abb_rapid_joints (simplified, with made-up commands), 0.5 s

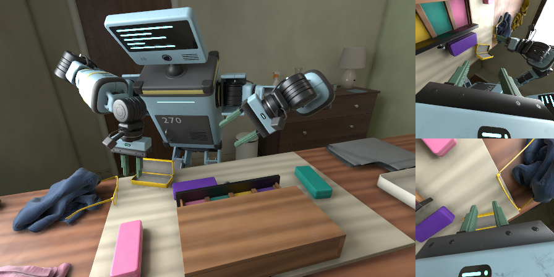R joints 150 9 -120 93 -66 73 69, 509 -47 920, 6 -13 -99, 4 -99 13, 34. L joints 123 75 -78 106 -39 74 30, 457 268 1046, 0 -82 -58, 0 -58 82, 66. Torso joints 351. Base. Camera 1032 321 1277, -90 -19 -39, -19 98 -5
T_ROB_R: MoveAbsJ [150.5,9.5,-120.2,93.2,-65.9,72.6,68.8], v10, fine, tool0;
T_ROB_R: g_MoveTo 34.0;
T_ROB_L: MoveAbsJ [123.4,75.4,-78.4,106.0,-38.7,73.7,29.9], v10, fine, tool0;
T_ROB_L: g_MoveTo 65.6;
Set_torso [351.4];
Set_base [0.0,0.0,0.0];

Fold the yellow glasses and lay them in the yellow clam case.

T_ROB_R: MoveAbsJ [147.0,15.1,-121.2,95.6,-77.3,76.7,47.9], v150, fine, tool0;
Set_base [0.1,0.3,0.0];
